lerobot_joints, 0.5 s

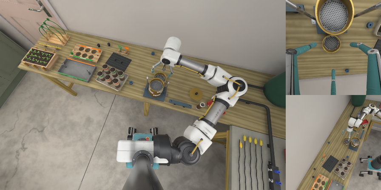R joints 106 43 -90 111 96 -90 25, 592 -140 169, 13 4 -99, 72 69 12, 132, tips 0 -73 199, 62 36 200, -63 37 199. Torso joints 335. Base. Camera 75 -6 960, 36 1 -93, 2 -100 0
{"j1.pos": 106.0, "j2.pos": 43.0, "j3.pos": -90.4, "j4.pos": 111.0, "j5.pos": 96.0, "j6.pos": -89.6, "j7.pos": 24.6, "grip.pos": 76, "thumb_x.pos": 0.0, "thumb_y.pos": -72.6, "thumb_z.pos": 199.2, "index_x.pos": 62.5, "index_y.pos": 36.3, "index_z.pos": 199.6, "middle_x.pos": -62.9, "middle_y.pos": 36.5, "middle_z.pos": 199.4, "t1.pos": 334.8, "forward.pos": 0.0, "left.pos": 0.0, "turn_left.pos": 0.0}

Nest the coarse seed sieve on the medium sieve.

{"j1.pos": 99.1, "j2.pos": 42.0, "j3.pos": -96.1, "j4.pos": 110.8, "j5.pos": 88.1, "j6.pos": -83.8, "j7.pos": 23.3, "grip.pos": 76, "thumb_x.pos": 0.0, "thumb_y.pos": -72.9, "thumb_z.pos": 199.1, "index_x.pos": 63.1, "index_y.pos": 36.8, "index_z.pos": 199.5, "middle_x.pos": -63.0, "middle_y.pos": 36.4, "middle_z.pos": 199.4, "t1.pos": 335.5, "forward.pos": 0.0, "left.pos": -0.2, "turn_left.pos": 0.0}
